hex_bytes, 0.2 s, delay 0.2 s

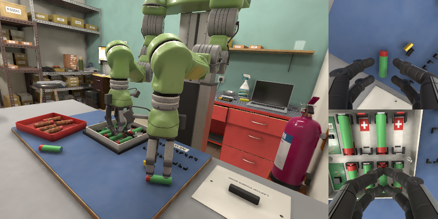R -141 253 556, 0 100 0, 80 0 -60, 0, tips 18 -6 148, 18 8 148, -18 7 147, -18 -7 147. L 10 248 355, 0 100 0, 7 0 100, 32, tips 19 24 146, 18 -24 147, -18 -24 146, -18 24 147. Base. Camera 314, 2 28 96, 100 -9 0

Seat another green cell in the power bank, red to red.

7D180A84D80B7F17FFFFF80182B7E68007C67E48007D87E48008357E4800800800800800800BF9800800800800800800800800800800800800800800800
